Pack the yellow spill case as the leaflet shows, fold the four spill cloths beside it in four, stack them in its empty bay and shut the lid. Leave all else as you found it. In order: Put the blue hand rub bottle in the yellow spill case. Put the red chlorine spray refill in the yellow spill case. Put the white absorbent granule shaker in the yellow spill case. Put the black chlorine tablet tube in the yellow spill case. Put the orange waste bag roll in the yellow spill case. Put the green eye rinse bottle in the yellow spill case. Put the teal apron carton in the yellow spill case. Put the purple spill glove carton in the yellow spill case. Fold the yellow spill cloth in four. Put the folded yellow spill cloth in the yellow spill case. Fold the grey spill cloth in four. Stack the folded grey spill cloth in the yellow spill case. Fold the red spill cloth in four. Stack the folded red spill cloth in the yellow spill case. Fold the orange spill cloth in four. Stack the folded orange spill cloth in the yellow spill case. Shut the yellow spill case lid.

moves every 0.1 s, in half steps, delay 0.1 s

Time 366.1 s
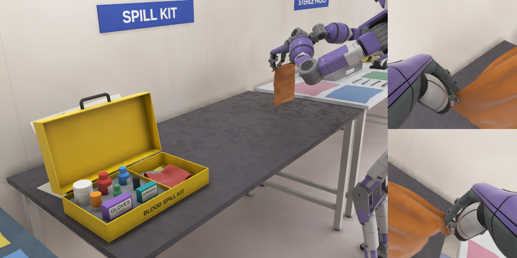C520 R644598792488599512428483567000t516547621i524557624m504555624r490543556e742563785 L609598753487599511572517433000t516458622i523443625m506445624r490457556e629587663

hold
hold
hold
hold
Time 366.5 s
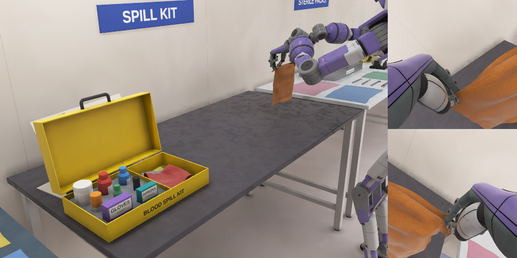C520 R644598792488599512428483567000t516547621i524557624m504555624r490543556e742563785 L609598753487599511572517433000t516458622i523443625m506445624r490457556e629587663

hold
hold
hold
hold
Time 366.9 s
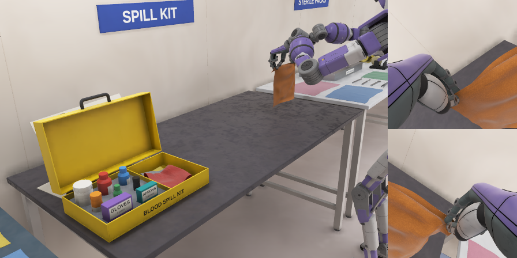C520 R644598792488599512428483567000t516547621i524557624m504555624r490543556e742563785 L609598753487599511572517433000t516458622i523443625m506445624r490457556e629587663

hold
hold
hold
hold
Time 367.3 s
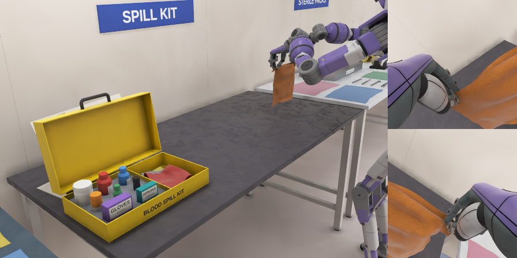C520 R644598792488599512428483567000t516547621i524557624m504555624r490543556e742563785 L609598753487599511572517433000t516458622i523443625m506445624r490457556e629587663

hold
hold
hold
hold
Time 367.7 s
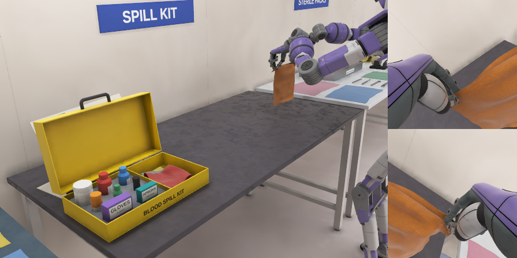C520 R644598792488599512428483567000t516547621i524557624m504555624r490543556e742563785 L609598753487599511572517433000t516458622i523443625m506445624r490457556e629587663

hold
hold
hold
hold
